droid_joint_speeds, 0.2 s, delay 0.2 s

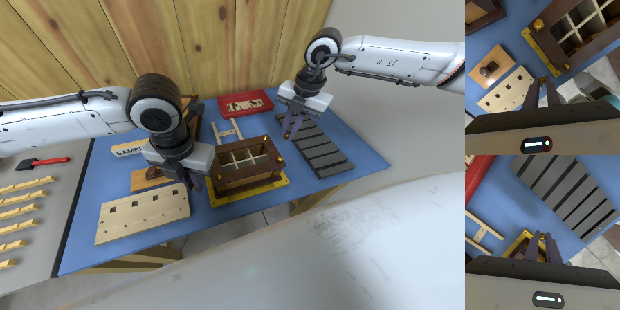R joints 97 65 -97 110 -88 88 -79, 427 -321 951, 0 0 -100, -84 -54 0, 17. L joints 89 17 -88 113 90 -92 64, 341 14 952, 0 0 -100, -52 -85 0, 17. Torso joints 380. Base. Head -19 54. Camera 139 -24 1340, 56 -19 -81, -32 -95 0

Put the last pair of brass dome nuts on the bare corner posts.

[0.20, -0.31, 0.09, -0.02, 0.23, 0.16, -1.89, 1.00, 0.27, -0.35, 0.11, -0.34, 0.28, -0.09, 2.22, 1.00, -0.010, 0.000, 0.000, 0.00, 0.00, 0.00]
